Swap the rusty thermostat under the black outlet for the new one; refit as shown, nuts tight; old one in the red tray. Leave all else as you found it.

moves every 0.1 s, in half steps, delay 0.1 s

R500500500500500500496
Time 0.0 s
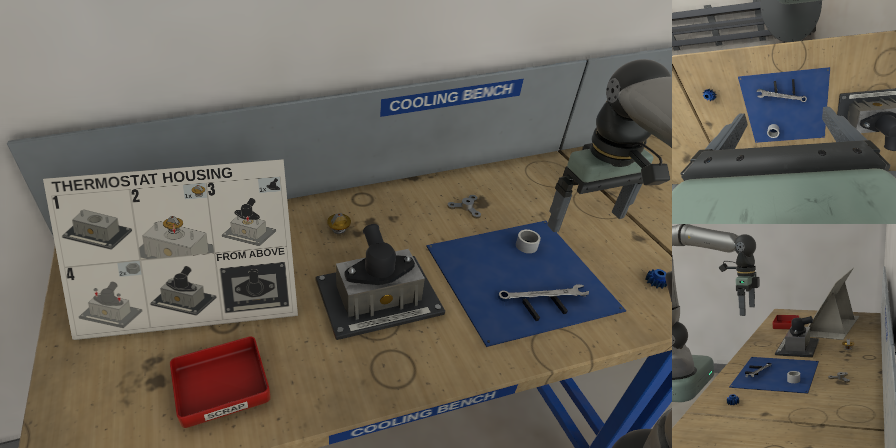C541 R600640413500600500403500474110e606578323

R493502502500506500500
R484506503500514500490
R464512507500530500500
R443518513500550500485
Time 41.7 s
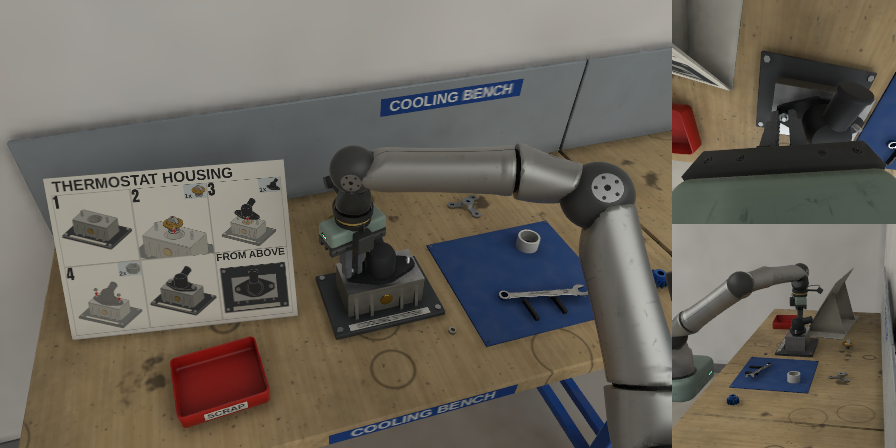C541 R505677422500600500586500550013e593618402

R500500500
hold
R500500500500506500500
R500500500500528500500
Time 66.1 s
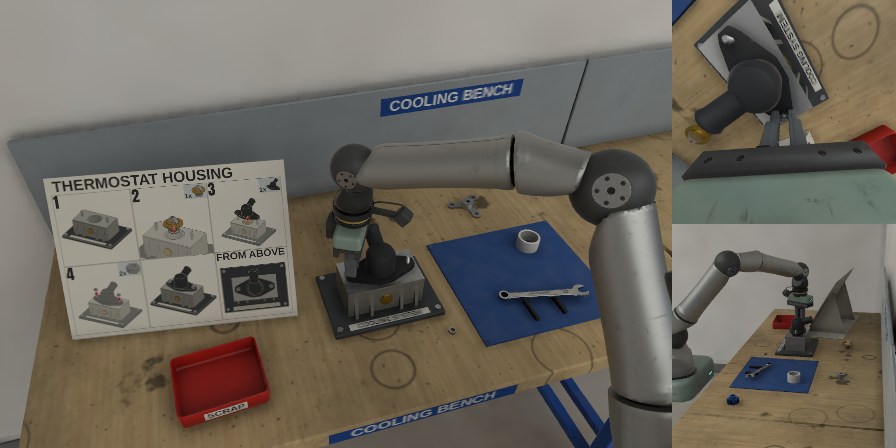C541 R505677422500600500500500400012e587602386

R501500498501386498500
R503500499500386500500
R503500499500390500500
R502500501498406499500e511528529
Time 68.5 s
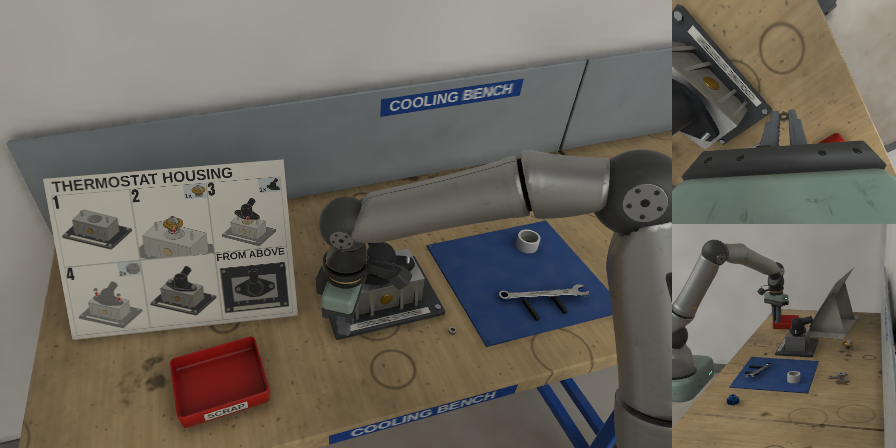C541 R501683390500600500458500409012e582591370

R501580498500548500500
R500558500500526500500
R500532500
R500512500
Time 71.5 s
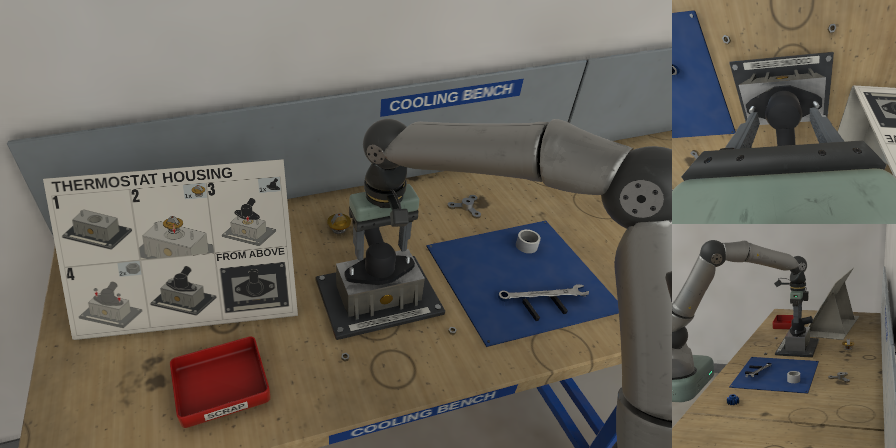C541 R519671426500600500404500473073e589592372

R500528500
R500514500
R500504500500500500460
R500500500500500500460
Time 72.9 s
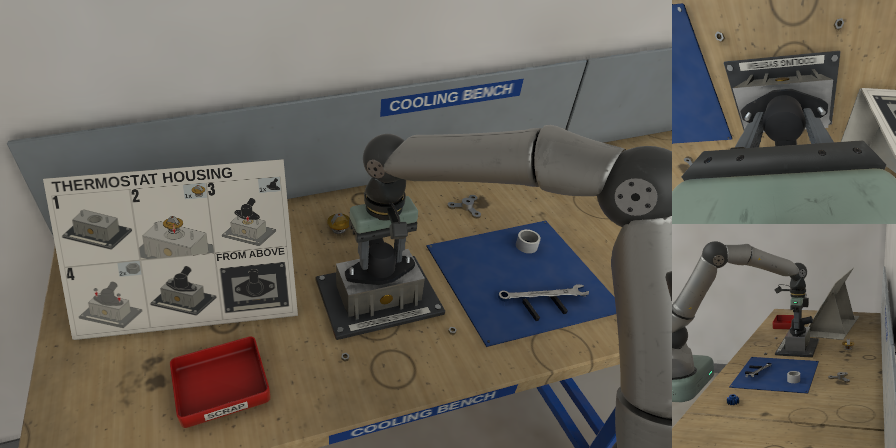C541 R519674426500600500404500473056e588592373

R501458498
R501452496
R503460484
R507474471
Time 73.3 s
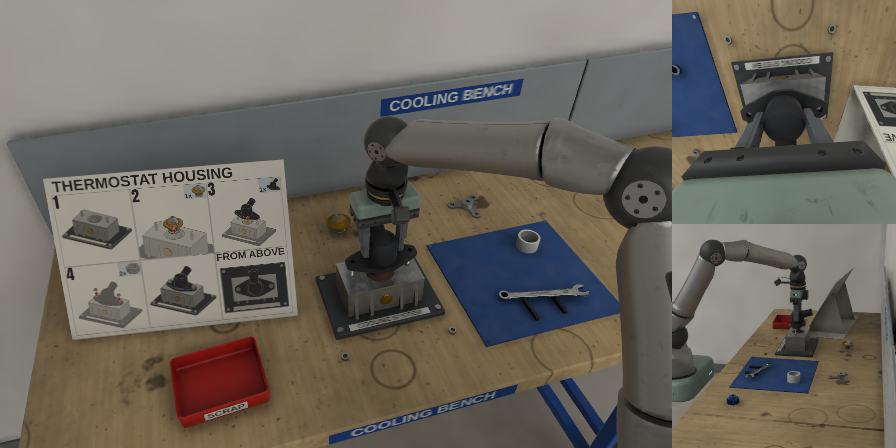C541 R519665424500600500404500473056e589590369

R514490450
R519498428
R525502411
R529504406
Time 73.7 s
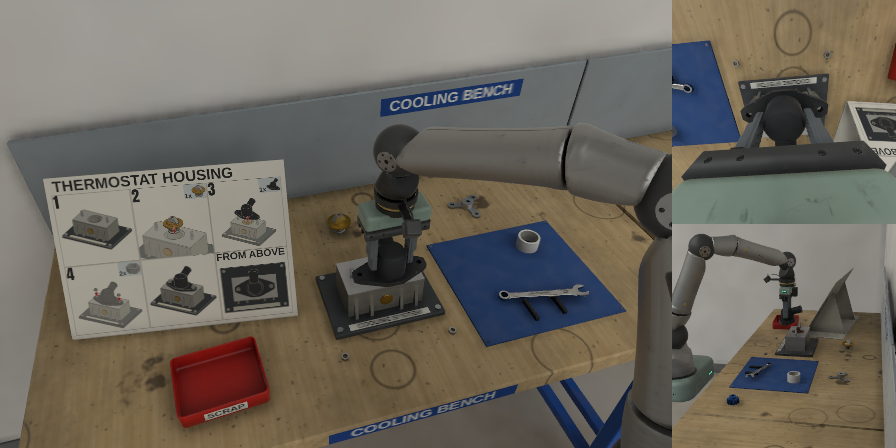C541 R523664409500600500404500473056e593584355

R526512416
R519524430
R514542452
R510558470
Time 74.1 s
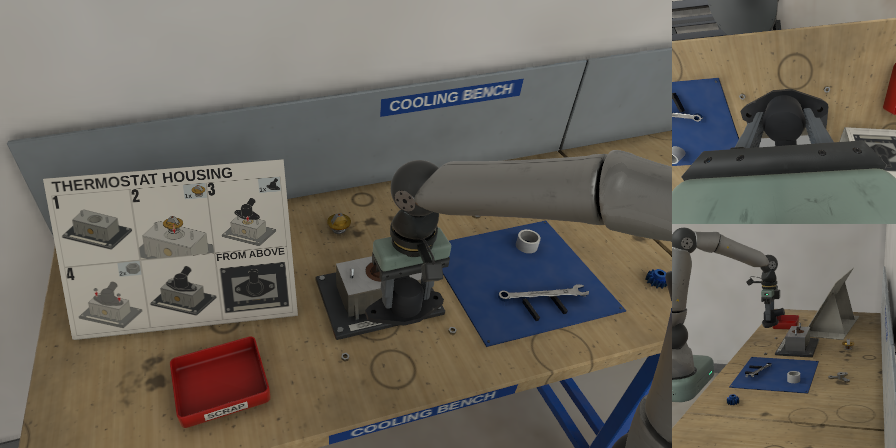C541 R527668395500600500404500473056e594580342

R504572487
R499580496
R500576500e496512549
R500564500
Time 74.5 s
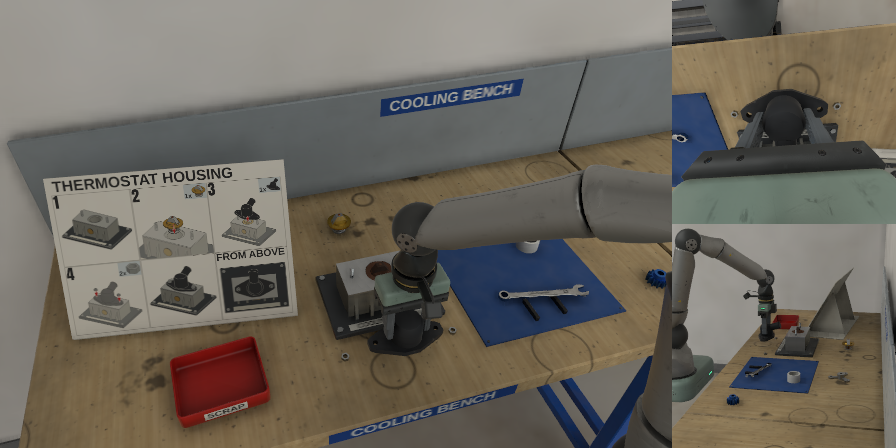C541 R528687392501600500404500473056e593582349

R500544500
R500524500
R501510498
hold
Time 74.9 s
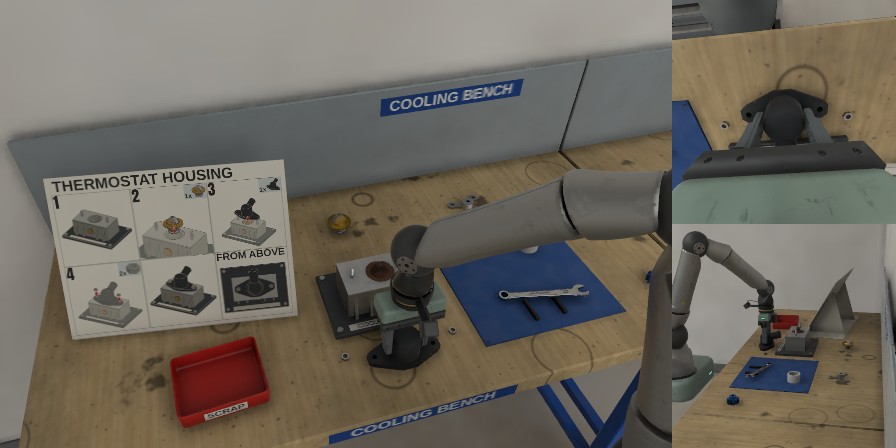C541 R528693392500600500404500473056e592583354

hold
R500502500500500500518
hold
hold
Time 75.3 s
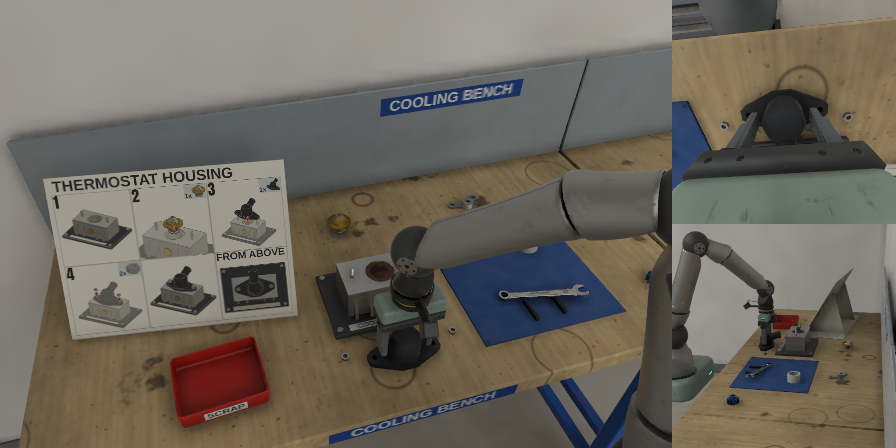C541 R528694392500600500404500473074e592583354

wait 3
R500488500
R500474500
R500452500
R499434502500498500496
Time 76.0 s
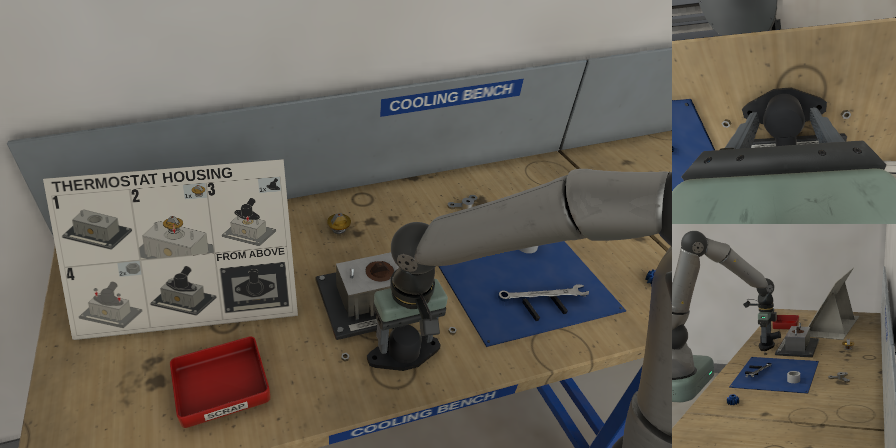C541 R528690392500600500404500473074e593582350

R497426508500488500500
R494430517500474500487
R491444535500450500500
R486458548500426500487
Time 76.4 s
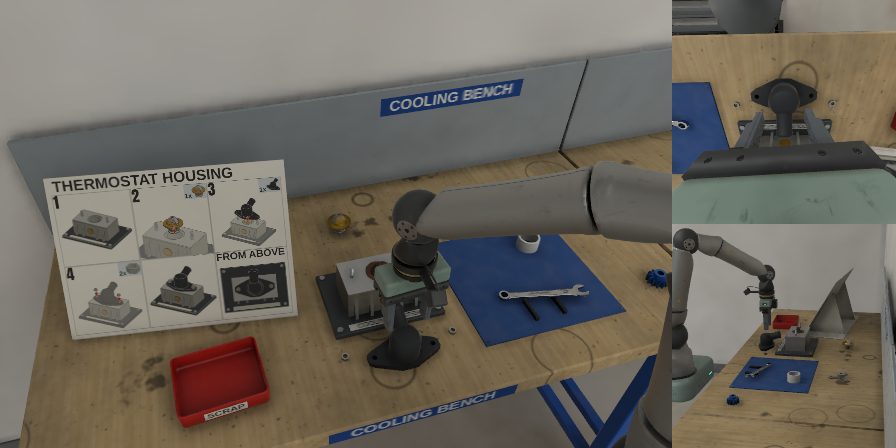C541 R527674395500600500409500459057e594581345

R482468561500412500500e506516565
R482476568500404500492
R479488575500402500500
R478498575500404500494
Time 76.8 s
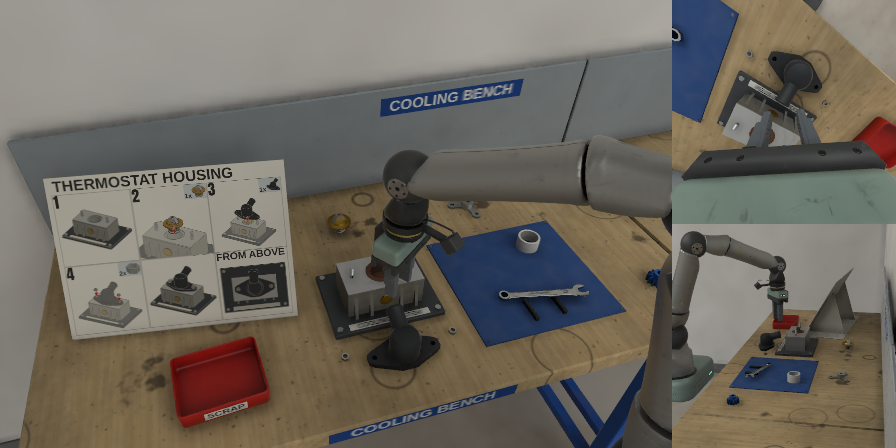C541 R524667409500600500456500410036e595586362

R479504571500412500500
R482504561502424501500
R486504544502446501500
R493502527500466500500
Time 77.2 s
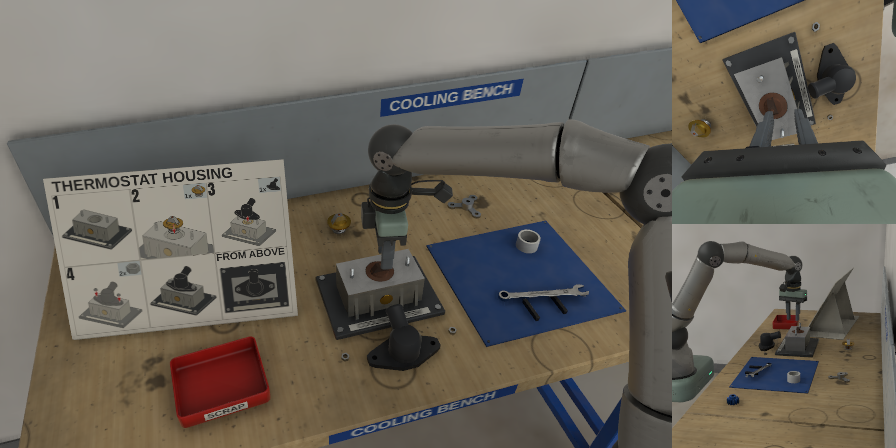C541 R519668423500600500517500401030e595594377

R498500512500484500500
hold
hold
hold
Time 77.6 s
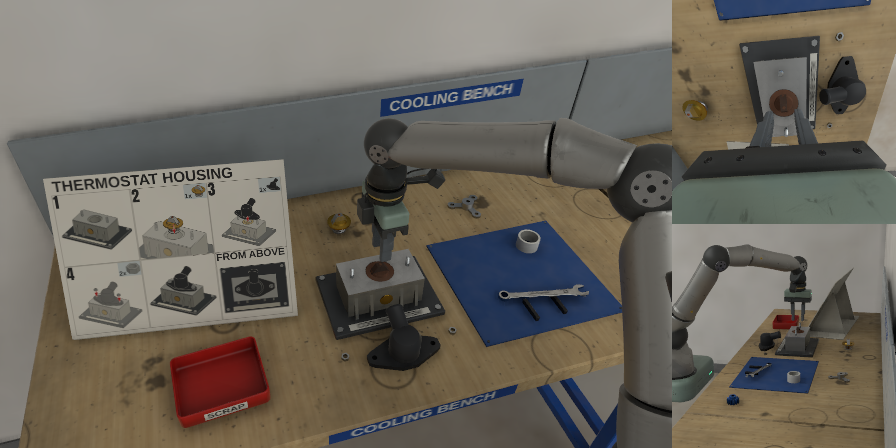C541 R519668426500600499527499404030e594595378

R500512500
R498524499500502500500
R498538499
R500548500
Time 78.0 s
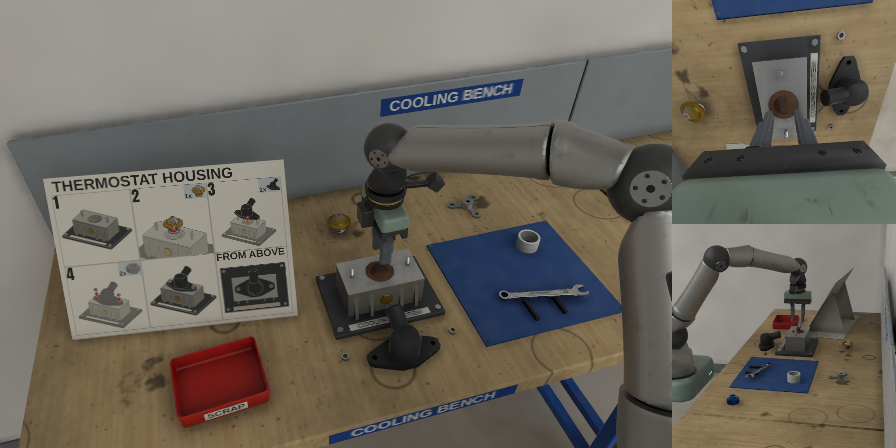C541 R519671426500600500526500404030e594595379

R502542501e501510515
R500524500e503508511
R500510500
R500504500
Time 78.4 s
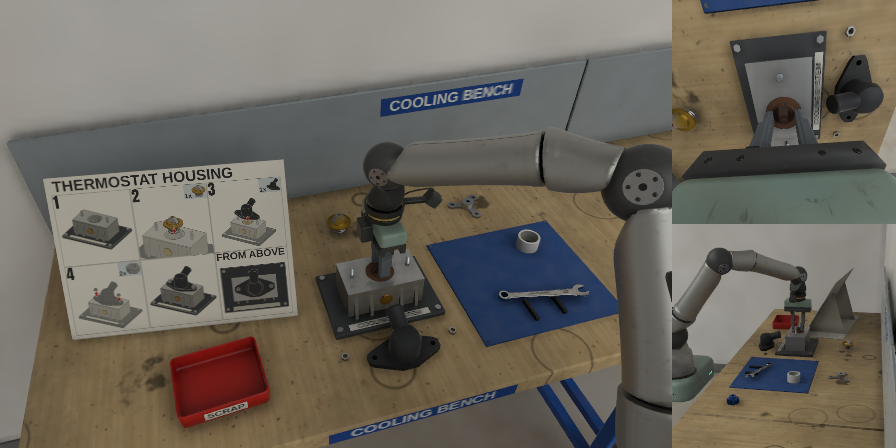C541 R519679425500600500526500404030e594597382

hold
R500500500500502500470
hold
hold
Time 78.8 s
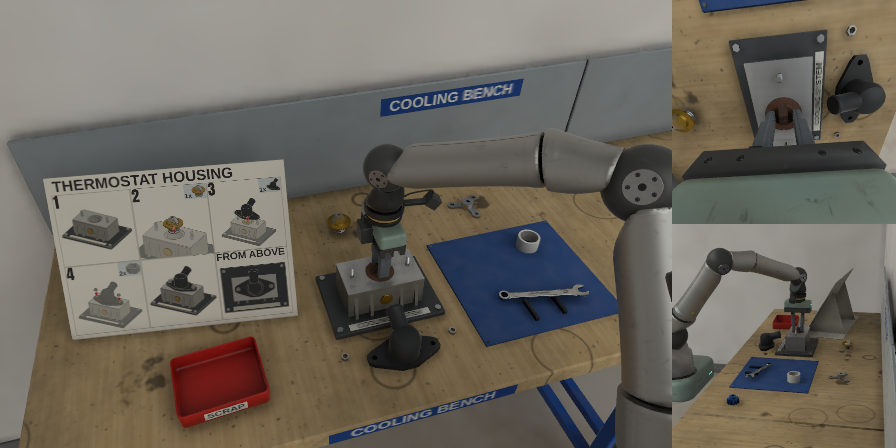C541 R519679426500600500525500403011e594597382

hold
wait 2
R500488500
R500472500
R500454500
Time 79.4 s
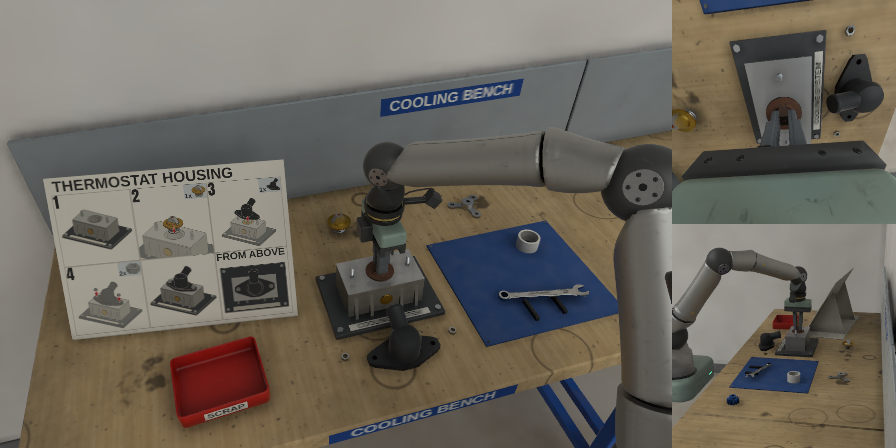C541 R519678426500600500525500403011e594597381

R498444499
R495442496
R488450492500502500500
R477466482500506500500
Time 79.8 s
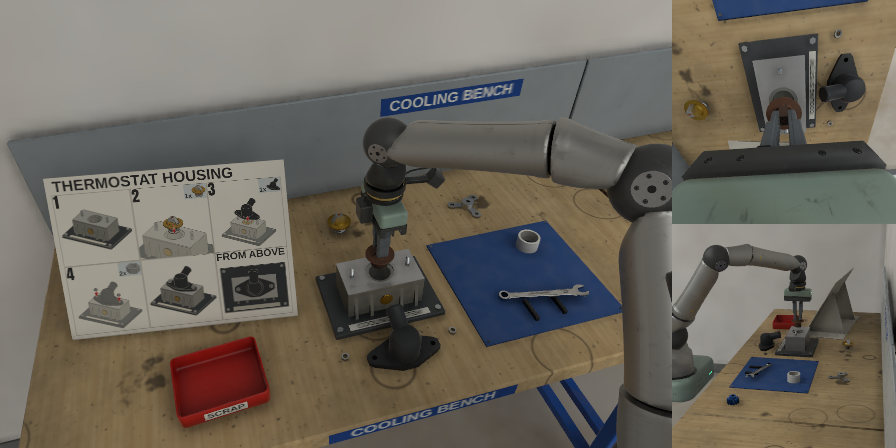C541 R518666425500600500525500403011e594595378

R461482472500510500500
R442494460500516500500
R426502448500520500500
R418504441500520500500e449512502
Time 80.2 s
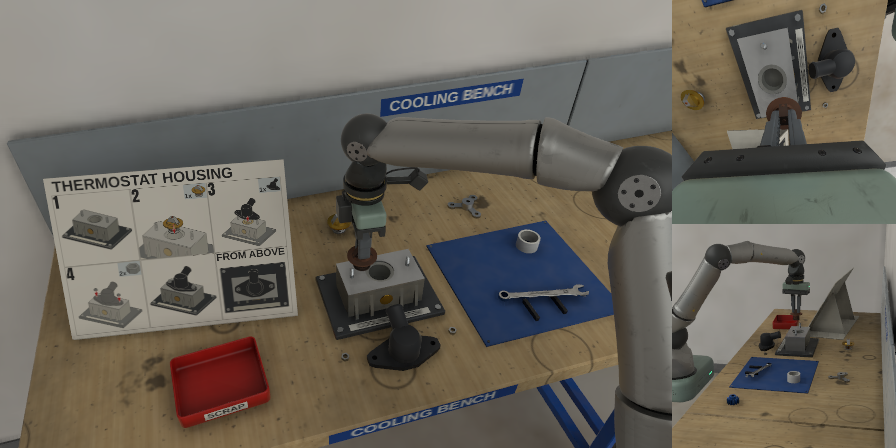C541 R505663416500600500513500401011e586595376

R415504438500520500500e444516503
R416510441500522500500
R414514440500520500500
R416520441499518502500
